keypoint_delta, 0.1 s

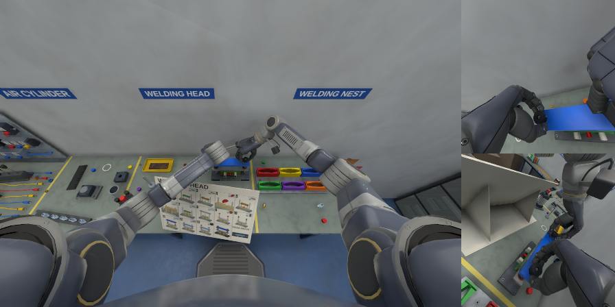R 77 649 425, 0 100 -1, -99 0 -17, 23, tips 15 28 124, 24 66 126, 7 66 126, -10 40 66, -21 39 60. L -77 646 426, 1 100 1, 40 0 -91, 24, tips 16 -26 125, 24 -64 126, 7 -66 126, -10 -40 65, -21 -39 59. Base. Head 0 54. Camera 821, 0 82 58, 100 0 0

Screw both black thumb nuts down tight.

R500500499487500495516500509t500506498i499497499m499498498r500501499l500500499 L500501501488500507509501488t501487497i499503498m499503497r500499498l500500498 B500500500
